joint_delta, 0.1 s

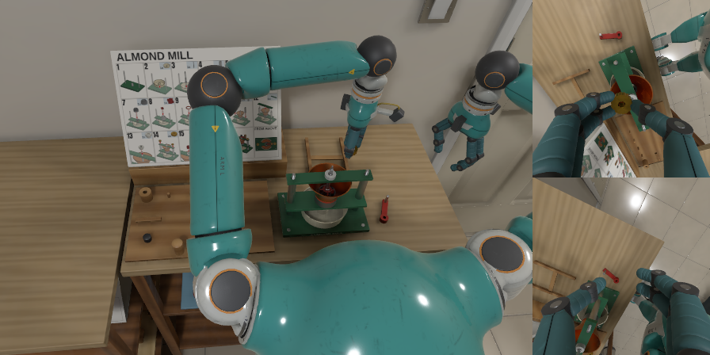R joints 120 97 -60 120 118 -105 -149, 394 -292 223, 0 0 -100, -90 -45 0, 42, tips 0 -30 145, 12 29 147, -12 29 147. L joints 150 38 -84 90 -57 92 -122, 414 -59 249, 0 0 -100, -90 44 0, 19, tips 0 21 145, 12 -17 146, -12 -14 146. Torso joints 368. Base. Camera -191 207 890, 63 -8 -77, -9 -100 2

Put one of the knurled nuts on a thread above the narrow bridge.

R497499498501498503500500t500500500i500500500m500500500 L494431499459489483491485t500486495i500512496m500511496 T502 B500500500
